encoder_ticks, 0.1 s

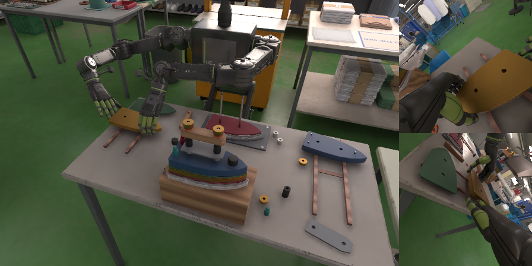R joints 41 72 -31 87 107 -69 -66, 488 -409 -2, 22 -1 -98, 41 91 8, 29, tips 55 104 75, 18 145 93, 4 151 105, -17 145 97, -40 123 85. L joints 93 -7 -90 71 58 -79 79, 539 -154 36, 0 -5 -100, -100 5 0, 68, tips 17 -5 125, 20 -90 125, 3 -86 125, -13 -83 122, -28 -85 109. Torso joints 234. Base. Camera 1231 304 667, -72 -26 -64, -34 94 0
2511,2866,1691,3037,3260,1258,1300,29,55,104,75,18,145,93,4,151,105,-17,145,97,-40,123,85,3107,1968,1021,2851,2702,1151,2948,68,17,-5,125,20,-90,125,3,-86,125,-13,-83,122,-28,-85,109,234,0,0,2048

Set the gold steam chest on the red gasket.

2512,2866,1694,3038,3264,1258,1300,30,56,104,75,33,147,91,4,151,105,-17,144,98,-40,123,85,3109,1967,1023,2854,2703,1151,2949,53,19,-18,125,21,-78,125,4,-84,125,-13,-83,122,-28,-85,109,235,0,0,2048
